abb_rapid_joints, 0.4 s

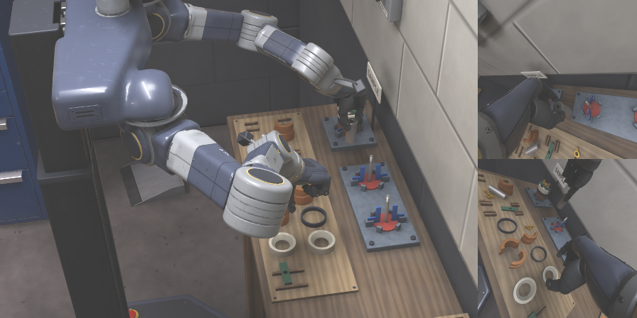R joints 57 96 -119 128 40 -39 62, 376 -128 122, -1 1 -100, 82 57 0, 36, tips 15 12 124, 14 82 126, 7 44 74, -10 40 66, -21 39 59. L joints 14 67 -76 91 28 -109 101, 528 59 166, 4 -7 -100, -77 -63 1, 9, tips 15 -31 124, 15 -64 125, 6 -45 63, -10 -41 57, -22 -41 51. Torso joints 607. Base. Camera 112 -1357 1299, 8 76 -64, 99 -14 -5
T_ROB_R: MoveAbsJ [57.2,95.5,-119.0,127.9,39.8,-38.8,61.8], vmax, fine, tool0;
T_ROB_R: g_MoveTo 35.9;
T_ROB_R: Set_thumb [14.8,12.0,124.5];
T_ROB_R: Set_index [14.5,82.1,125.7];
T_ROB_R: Set_middle [6.7,43.6,74.4];
T_ROB_R: Set_ring [-9.9,39.9,66.0];
T_ROB_R: Set_little [-21.0,39.1,59.5];
T_ROB_L: MoveAbsJ [13.6,66.8,-75.5,90.5,28.2,-109.2,101.0], vmax, fine, tool0;
T_ROB_L: g_MoveTo 8.8;
T_ROB_L: Set_thumb [15.1,-30.7,124.2];
T_ROB_L: Set_index [15.2,-64.2,124.8];
T_ROB_L: Set_middle [6.5,-44.8,63.1];
T_ROB_L: Set_ring [-10.3,-41.4,56.5];
T_ROB_L: Set_little [-21.8,-41.4,51.3];
Set_torso [606.6];
Set_base [0.0,0.0,0.0];

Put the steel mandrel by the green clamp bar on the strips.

T_ROB_R: MoveAbsJ [57.2,95.4,-119.1,128.0,39.5,-38.9,61.9], vmax, fine, tool0;
T_ROB_R: Set_thumb [14.9,12.5,124.4];
T_ROB_R: Set_index [14.5,82.3,125.7];
T_ROB_R: Set_middle [6.6,42.7,73.7];
T_ROB_R: Set_ring [-10.0,40.4,65.5];
T_ROB_R: Set_little [-20.7,39.2,59.5];
T_ROB_L: MoveAbsJ [4.3,68.9,-74.2,76.2,27.5,-103.3,100.7], vmax, fine, tool0;
T_ROB_L: g_MoveTo 0.0;
T_ROB_L: Set_thumb [16.6,-49.2,118.2];
T_ROB_L: Set_index [18.1,-46.3,118.8];
T_ROB_L: Set_middle [6.5,-45.1,63.0];
T_ROB_L: Set_ring [-10.3,-43.5,55.6];
T_ROB_L: Set_little [-21.1,-40.7,51.6];
Set_base [0.0,-0.1,0.0];
